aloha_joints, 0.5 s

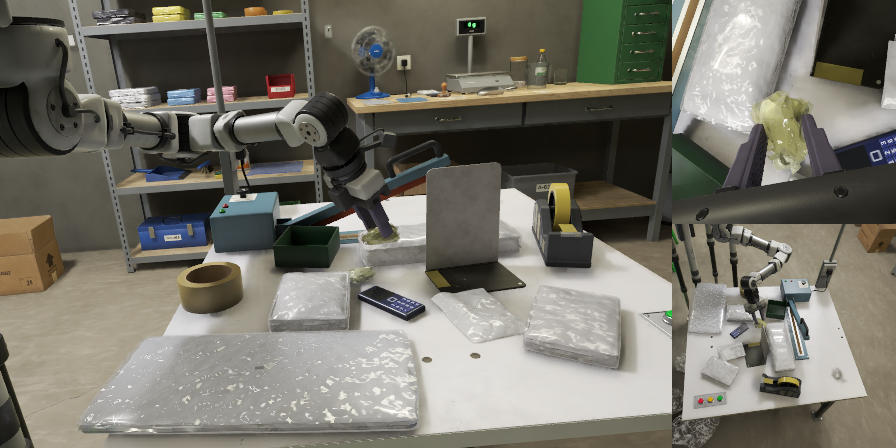R joints -44 77 91 126 128 90 -74, 708 -134 97, 46 -3 -89, -9 -100 -1, 34. Torso joints 600. Camera 161 -727 375, 58 75 -32, 78 -62 -6
[-0.776, 1.345, 1.586, 2.197, 2.228, 1.575, -1.287, 0.31, 0.600]

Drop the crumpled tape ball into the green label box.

[-1.091, 1.399, 1.542, 2.314, 2.095, 1.552, -1.083, 0.30, 0.600]
